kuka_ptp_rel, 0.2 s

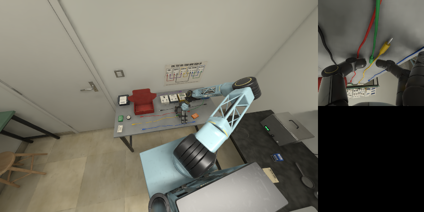R joints 70 80 44 100 139 -48 -12, 533 -227 14, -14 51 -85, -99 -9 10, 23, tips 0 -24 158, 30 125 157, 0 22 160, -30 125 157. Torso joints 684. Camera 9 178 1027, 56 -20 -80, -34 -94 0

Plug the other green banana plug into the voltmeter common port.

PTP_REL {A1 0.02, A2 0.16, A3 -0.12, A4 -0.01, A5 -0.13, A6 0.14, A7 -0.02}
GRIP(23.0)
